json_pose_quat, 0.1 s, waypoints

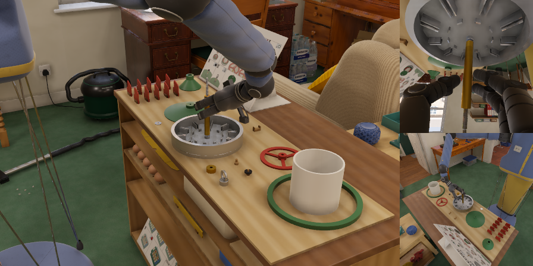R 645 -273 126, -17 81 -56, -98 -21 -1, 22, tips 0 -23 176, 15 22 177, -15 22 177. Base. Camera 65 -1439 706, 38 81 -46, 90 -43 -1
{"arm": {"position": [0.645, -0.273, 0.126], "rotation": [0.299, -0.689, 0.552, 0.362], "gripper": 0.022, "thumb": [0.000, -0.023, 0.176], "index": [0.015, 0.022, 0.177], "middle": [-0.015, 0.022, 0.177]}, "base": [0.000, 0.000, 0.000]}

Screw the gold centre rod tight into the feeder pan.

{"arm": {"position": [0.644, -0.270, 0.152], "rotation": [0.110, -0.809, 0.556, 0.157], "gripper": 0.025, "thumb": [0.000, -0.024, 0.177], "index": [0.015, 0.023, 0.178], "middle": [-0.015, 0.023, 0.178]}, "base": [0.000, 0.001, -0.001]}
